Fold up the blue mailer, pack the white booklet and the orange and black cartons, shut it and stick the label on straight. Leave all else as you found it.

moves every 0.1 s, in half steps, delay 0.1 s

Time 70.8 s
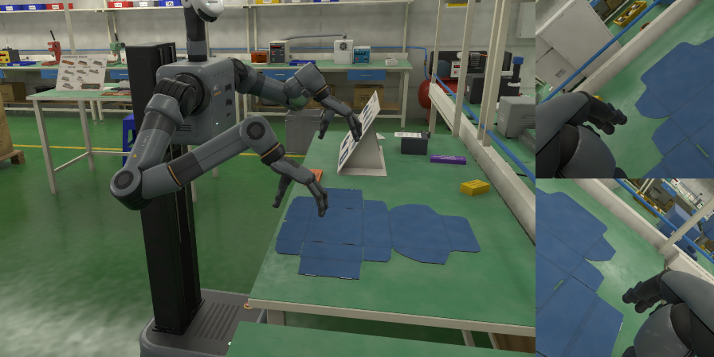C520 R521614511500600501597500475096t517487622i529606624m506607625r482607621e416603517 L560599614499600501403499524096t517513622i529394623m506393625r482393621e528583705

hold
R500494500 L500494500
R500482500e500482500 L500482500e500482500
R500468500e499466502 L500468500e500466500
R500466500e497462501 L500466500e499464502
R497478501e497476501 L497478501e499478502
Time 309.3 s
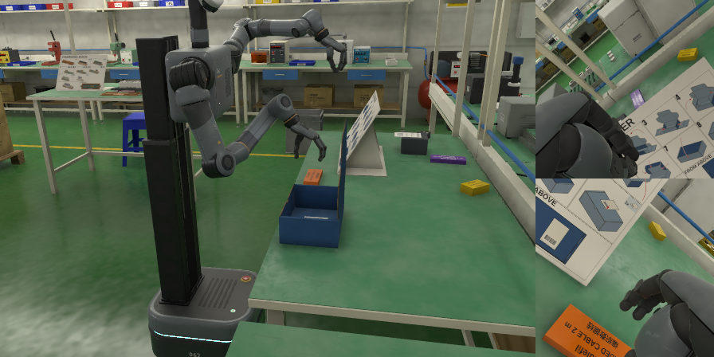C520 R541636665500600499597500477076t517500624i528592625m506594625r483593621e461618606 L572560729500600500402500518000t516458623i524447625m506447625r487449621e477521790

R522578496t500501500i500499500m500500499e504496479
R510564498t500503500i500498500m500499500e493502492
R502550501t500496499i500502500e491502495
R500528500i500502500
hold
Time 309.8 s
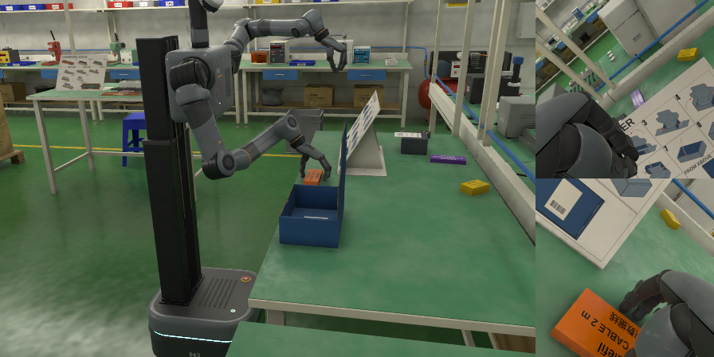C520 R544651664500600500597500477073t517502624i528592625m506592624r483593621e460617603 L572560729500600500402500518000t516458623i524447625m506447625r487449621e477521790

Rt500499500
R500504500
Rt500503500i500498500m500497500r500498500
Rt500505500i500496500m500495500r500496500
Ri500496500
Rt500506500i500496500m500495500r500496500
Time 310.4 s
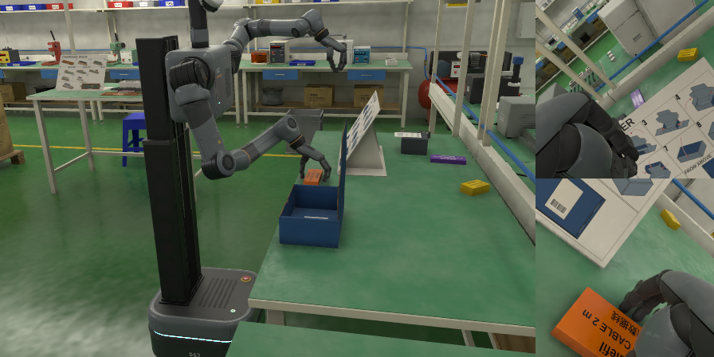C520 R544651664500600500597500477071t517502623i527589625m506590624r484590621e460617603 L572560729500600500402500518000t516458623i524447625m506447625r487449621e477521790

Ri500496500m500495500r500496500
Rt500506500i500495500m500495500r500496500
Rt500506500m500495500r500496500
Rt500506500i500495500m500495500r500495500
Rt500506500i500495500m500495500r500495500
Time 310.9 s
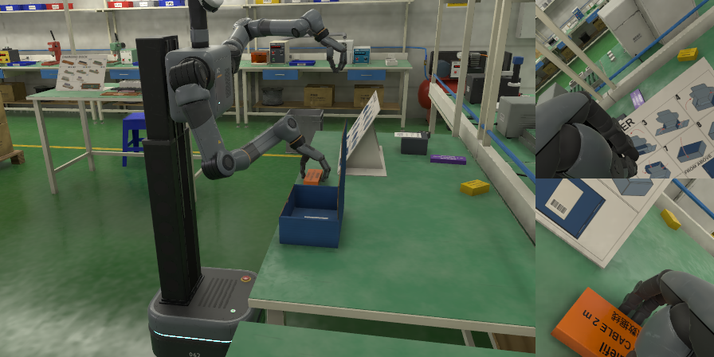C520 R544651664500600500597500477060t516507623i527585625m506582624r484584621e460617603 L572560729500600500402500518000t516458623i524447625m506447625r487449621e477521790

Rt501506500m500495500r500495500
Ri500495500m500495500r500495500
Rt501501500i500495500m500501500r500495500
Rm500501500r500495500
Ri500495500r500500499
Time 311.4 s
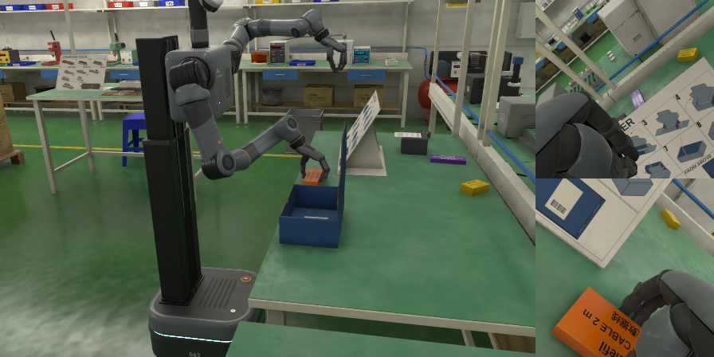C520 R545651664500600500597500477055t517509623i527581625m506580624r485577621e460617603 L572560729500600500402500518000t516458623i524447625m506447625r487449621e477521790

hold
Ri500495500r500501500
hold
Rt500506500i500498500m500499500
Rt500510500i500496500m500498500r500499500
Rt501513500i500494500m500497500r500498500
Ri500494499
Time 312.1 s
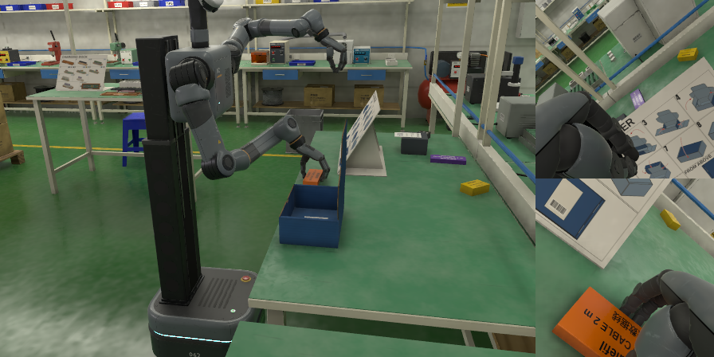C520 R544651664500600500597500477052t517511624i527580625m506579625r485578621e460617603 L572560729500600500402500518000t516458623i524447625m506447625r487449621e477521790

Rt501512499i499492499m500496499
hold
Rr500498499
hold
R499500497
R498482499
R500458500
R502428501e530490495
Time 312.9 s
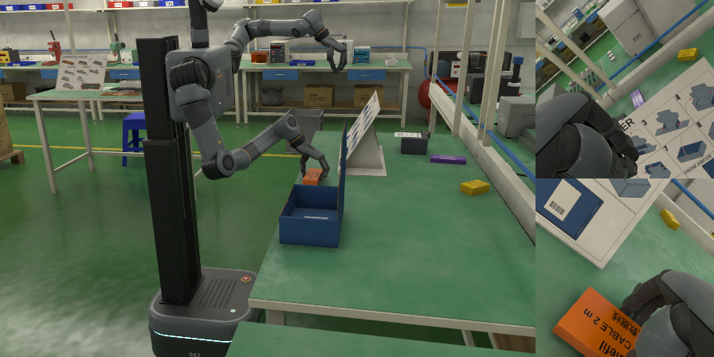C520 R544647664500600500597500477051t517511623i526579625m506578624r485578621e461617603 L573560729500600500402500518000t516458623i524447625m506447625r487449621e477521790

R500410500e545482487
R499402497e542482497
R499406488e531486505
R496430464e505496494
R495458435e479504476
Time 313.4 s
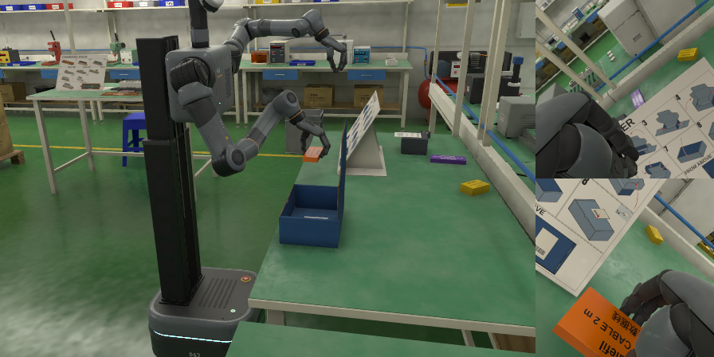C520 R544625662500600500597500477051t517511623i526579625m506578624r485578621e469614602 L573560729500600500402500518000t516458623i524447625m506447625r487449621e477521790

R492484410
R492498397
R492502393500498500500
R492502393
R491502394
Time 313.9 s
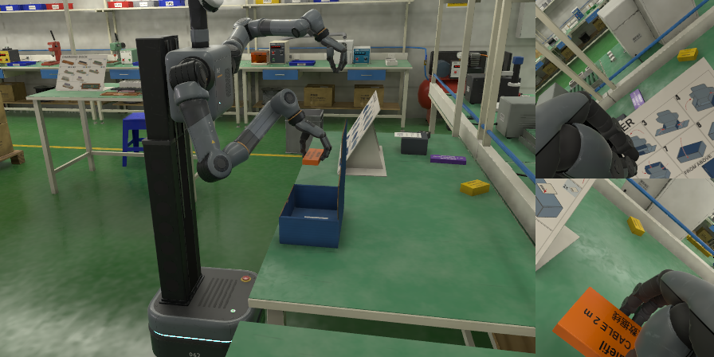C520 R542622637500600501598500478051t517511623i526579625m506578624r485578621e458614590 L573560729500600500402500518000t516458623i524447625m506447625r487449621e477521790

R491502394e444484442
R491502394
R491502394
R491502394
R491502394
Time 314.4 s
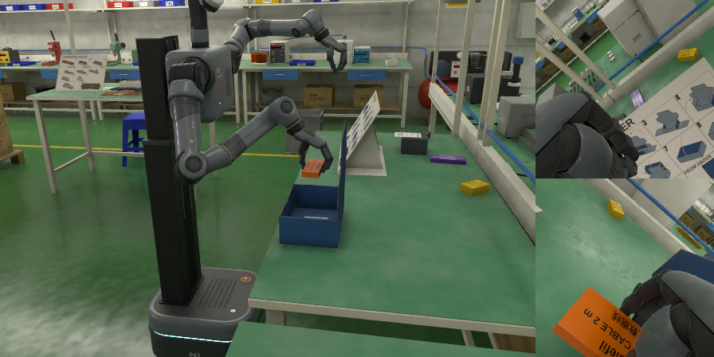C520 R540623607500600501598500478051t517511623i526579625m506578624r485578621e443610576 L573560729500600500402500518000t516458623i524447625m506447625r487449621e477521790

R491502394
R492502393498500499500
R492502393
R493502395
R493502395
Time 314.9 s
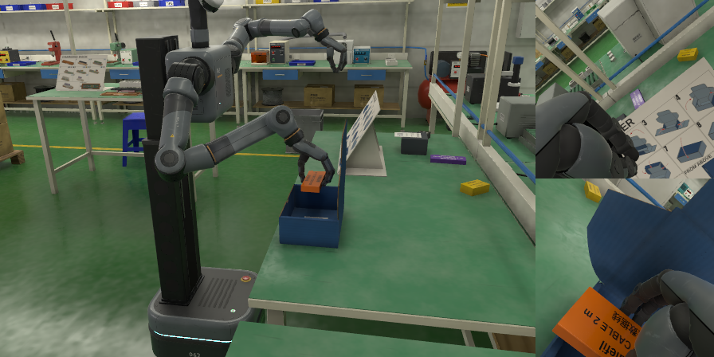C520 R537624576500600500598500478051t517511623i526579625m506578624r485578621e428603567 L572560729500600500402500518000t516458623i524447625m506447625r487449621e477521790

R492502402
R495500439
R498498479
hold
hold
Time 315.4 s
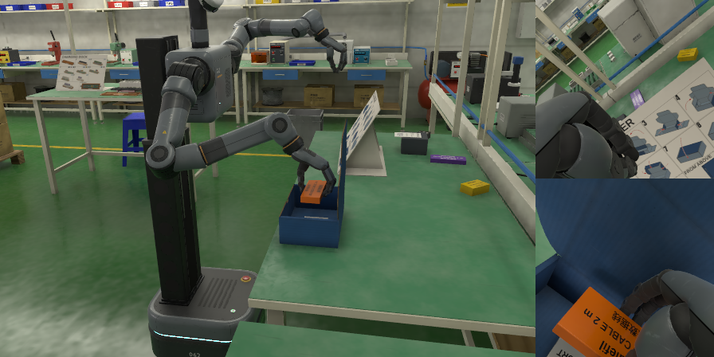C520 R536624562500600500598500478051t517511623i526579625m506578624r485578621e425600565 L572560729500600500402500518000t516458623i524447625m506447625r487449621e477521790

hold
R500500500500498500500
R500518500
R502552501
R502572501
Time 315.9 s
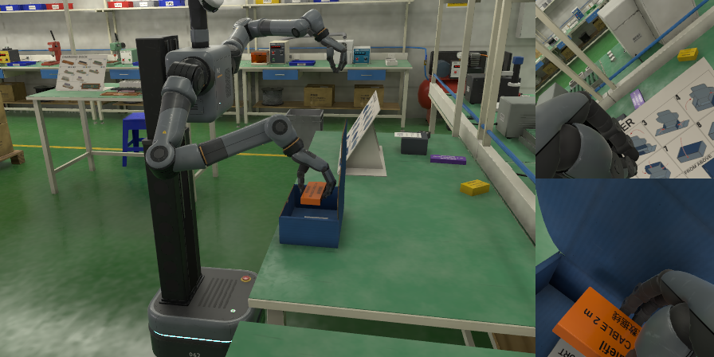C520 R536629562500600500598500479051t517511623i526579625m506578624r485578621e424601566 L572560729500600500402500518000t516458623i524447625m506447625r487449621e477521790

R502570501499498502500
R500566500
R498566499500500500500
R497552501
hold
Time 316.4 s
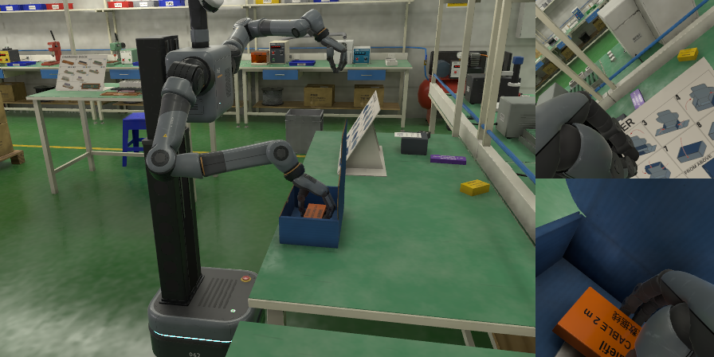C520 R536647562499600500598501480051t517511623i526579625m506578624r485578621e423605571 L572560729500600500402500518000t516458623i524447625m506447625r487449621e477521790

R500504500
hold
R500498500
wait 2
R502496501
hold
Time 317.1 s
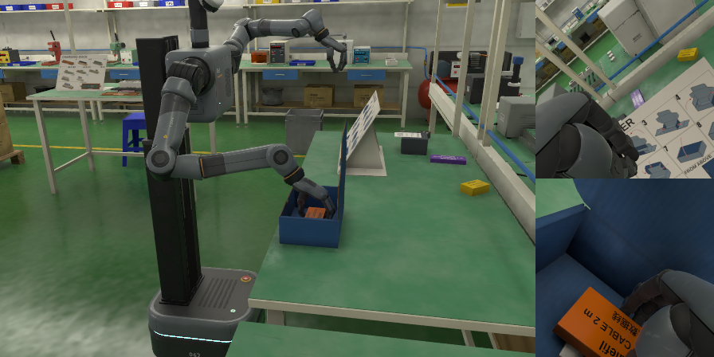C520 R536647562499600500598500480051t517511623i526579625m506578624r485578621e423605571 L572560729500600500402500518000t516458623i524447625m506447625r487449621e477521790

R500498500
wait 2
R500502500
R500506500
R500508500
R498510499501500498500
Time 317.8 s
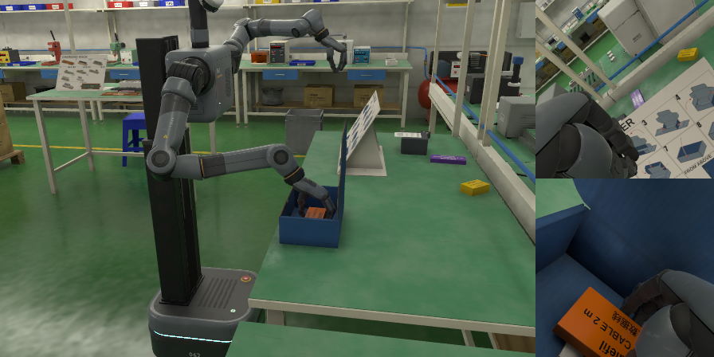C520 R536648562499600500598500480051t517511623i526579625m506578624r485578621e423605571 L572560729500600500402500518000t516458623i524447625m506447625r487449621e477521790

R498510499
R500510500
R500500500
hold
Rt500512499m500497500r500499501
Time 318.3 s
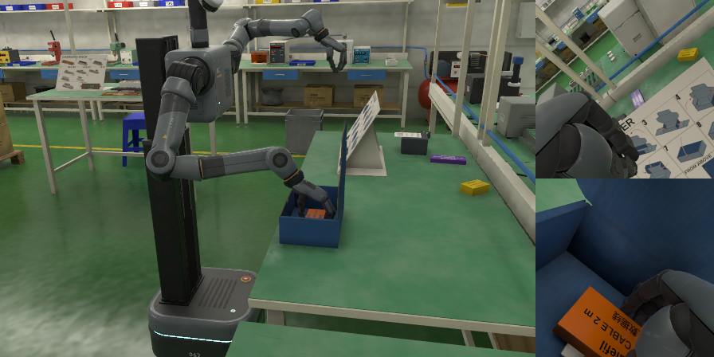C520 R536649562500600500598500480051t517511623i526579625m506578624r485578621e423605571 L572560729500600500402500518000t516458623i524447625m506447625r487449621e477521790

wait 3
Rt500507500i500496500m500498500
Rt500501500i500499500m500499500r500499500
Rt500499500i500501500m500501500r500501500
Rt500499500i500502500m500502500r500502500
Rt500499500i500502500m500503500r500503500
Rt500498500i500503500m500503500r500503500
R500500500t500493500i501509500m500510500r499510500
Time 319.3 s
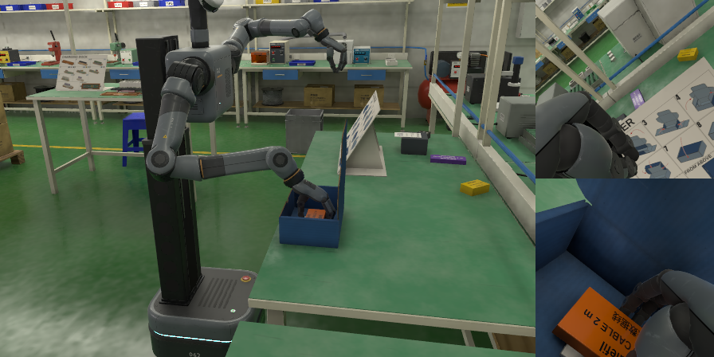C520 R536649562500600500598500480057t516508623i527581625m506581625r484581622e423605571 L572560729500600500402500518000t516458623i524447625m506447625r487449621e477521790

Rt501489500i501514500m500515500r499514499
Rt501493500i501510500m500516499
Rm500507500
Rm500500499r500501500
Rm500497500
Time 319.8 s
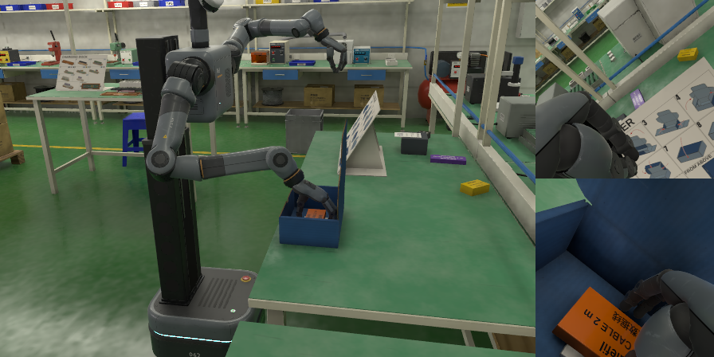C520 R536649562500600500598500480079t517499623i528593625m506596624r483594621e423605571 L572560729500600500402500518000t516458623i524447625m506447625r487449621e477521790

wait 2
R500492500
R500474500501496498500
R499450502501488494500
R497424501501480489500
R496402503502476487500
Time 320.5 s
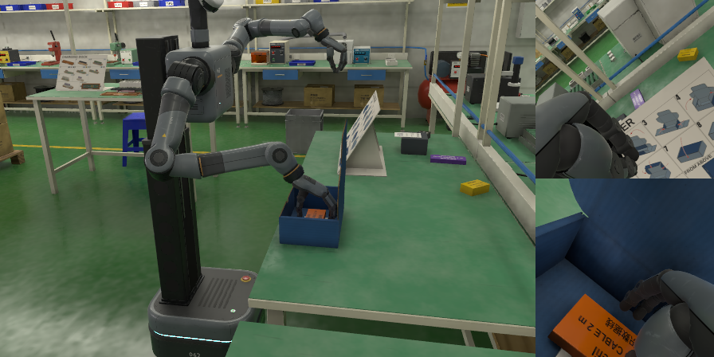C520 R536641562504600501599497486078t517499623i528593625m506594624r483594621e421601568 L573560729500600500402500518000t516458623i524447625m506447625r487449621e477521790

R494396508502476487500
R492396516502476487500
R490400529505474487500
R486402540505474487500
R483402543502474487500
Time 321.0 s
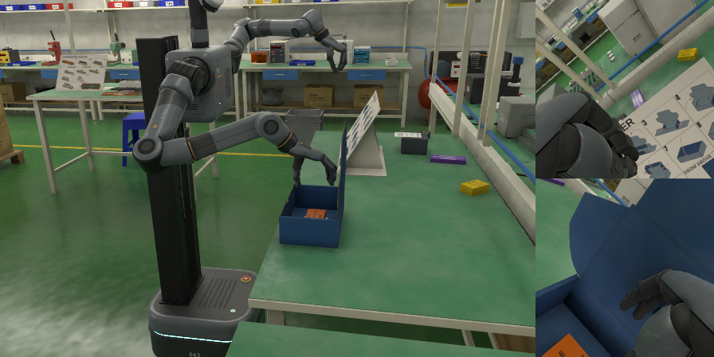C520 R534613567516599505598484509078t517499623i528593625m506594624r483594621e417593561 L572560729500600500402500518000t516458623i524447625m506447625r487449621e477521790

R483404543502474487500
R485404542503474486500
R485404542505474487500
R485404542504474488500
R484404544502476487500
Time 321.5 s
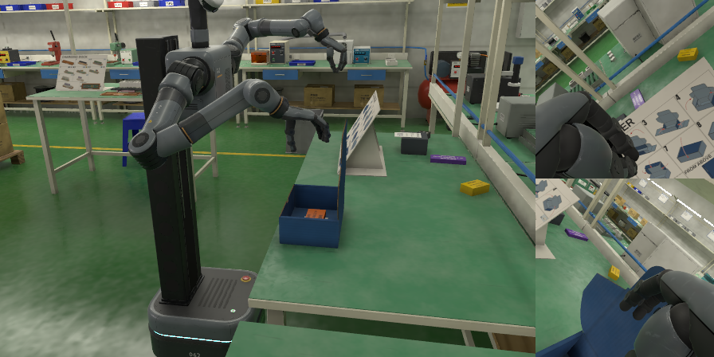C520 R531589578526596511591472529078t517499623i528593625m506594624r483594621e417590558 L572560729500600500402500518000t516458623i524447625m506447625r487449621e477521790

R483404541502476487500
R486418536504478488500
R493456519
hold
hold
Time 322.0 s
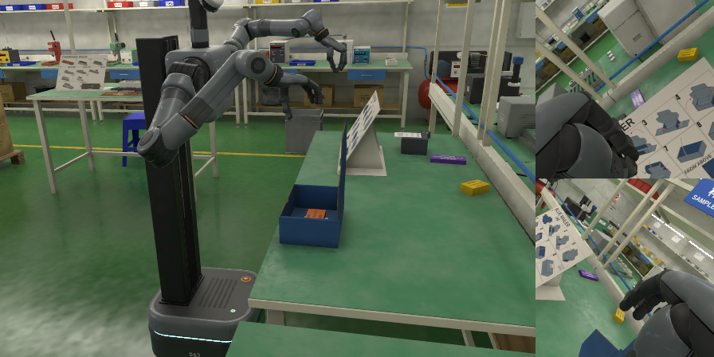C520 R528568587532593518581463545078t517499623i528593625m506594624r483594621e425588555 L572560729500600500402500518000t516458623i524447625m506447625r487449621e477521790

R501500498500500500500
hold
Re496492495
Re474464485
Re458438476
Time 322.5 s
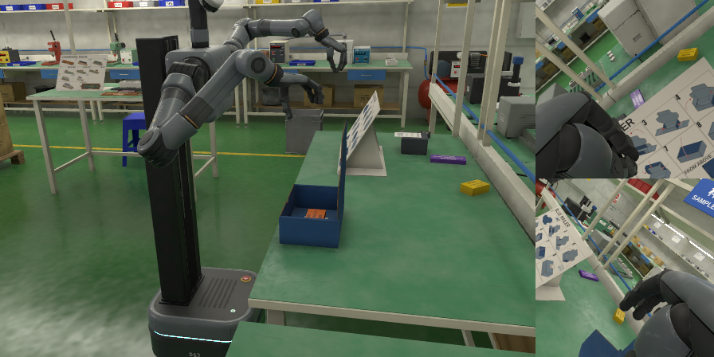C520 R528568587532593518581463546078t517499623i528593625m506594624r483594621e424587555 L572560729500600500402500518000t516458623i524447625m506447625r487449621e477521790

R500500500e456426475
Re461424480
Re463424485
Re469426491
Re476430494
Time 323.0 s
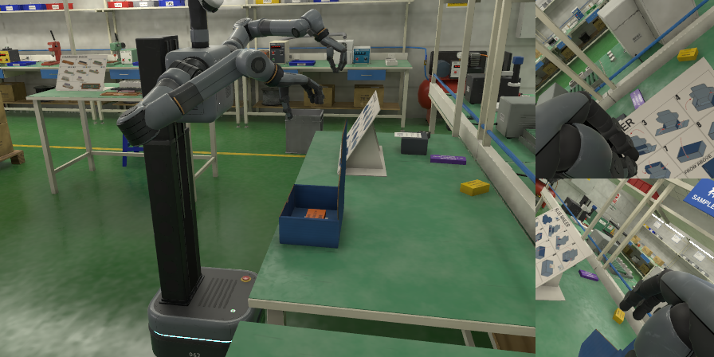C520 R528568587532593518581463545078t517499623i528593625m506594624r483594621e412564549 L572560729500600500402500518000t516458623i524447625m506447625r487449621e477521790

Re481450497
R499502502
hold
hold
hold
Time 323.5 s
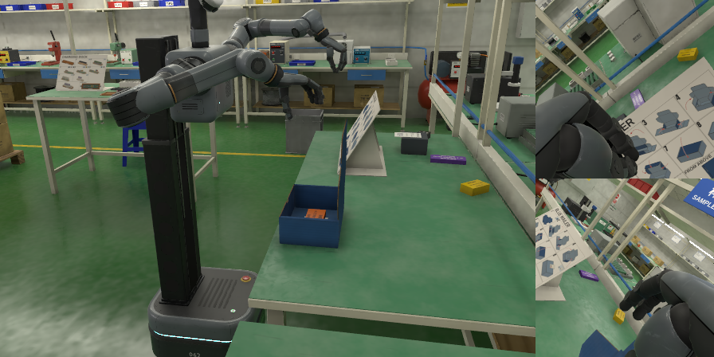C520 R528568587532593518581463545078t517499623i528593625m506594624r483594621e410557548 L572560729500600500402500518000t516458623i524447625m506447625r487449621e477521790

hold
B500500504
B500500512
B500500524
R502498501500498500500 B500500535
L500500504 B500500544
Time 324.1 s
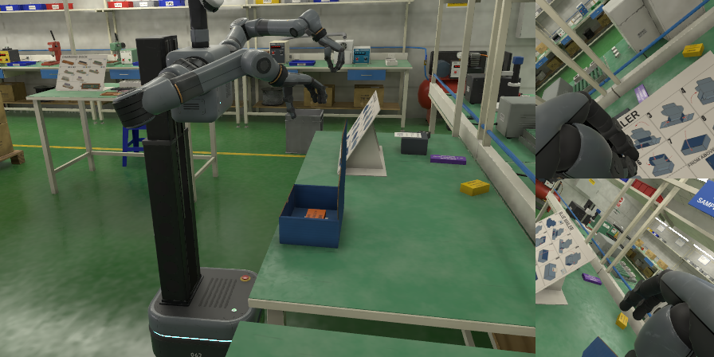C520 R531568592532593520579463549078t517499623i528593625m506594624r483594621e414558548 L570560735500600501401500513000t516458623i524447625m506447625r487449621e473521791

R501500503 B500500551
R501500503 L498500504 B500500559
B500500565
B500500571
B500500575
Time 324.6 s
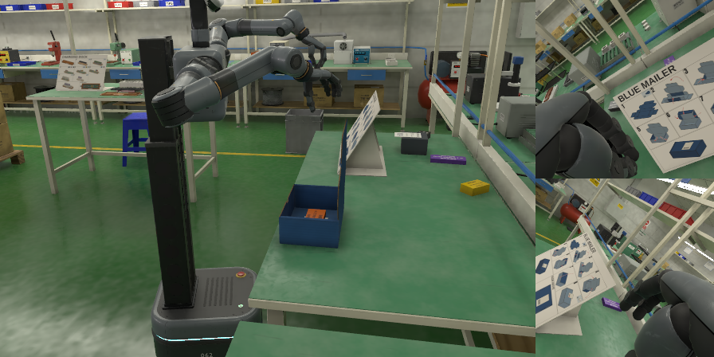C520 R548568619526593527564463567078t517499623i528593625m506594624r483594621e447557548 L551560767500600500401500489000t516458623i524447625m506447625r487449621e441521798

B500500579
R499500502 B500500581
B500500582
B500500580
B500500578
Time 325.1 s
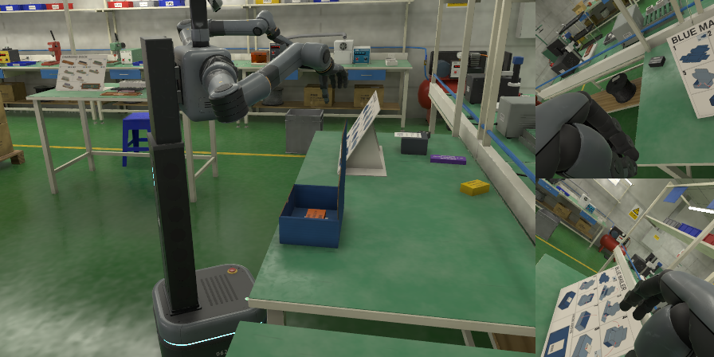C520 R559568656517593533542463583078t517499623i528593625m506594624r483594621e483557558 L517560799500600500408500460000t516458623i524447625m506447625r487449621e404521796

L498500499 B500500574
B500500569
B500500562
B500500555
R501500498 B500500547
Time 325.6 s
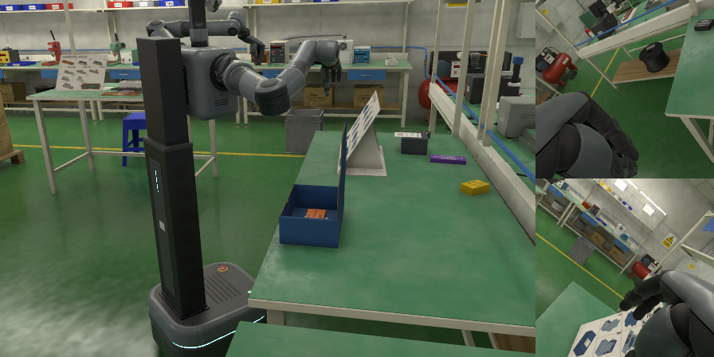C520 R559568687509593536521463590078t517499623i528593625m506594624r483594621e506557572 L486560815500600500420500440000t516458623i524447625m506447625r487449621e378520787

L503500499 B500500538
R502500496 B500500528
L503498499 B500500518
B500500508
R499500497 L504500497 B504500502
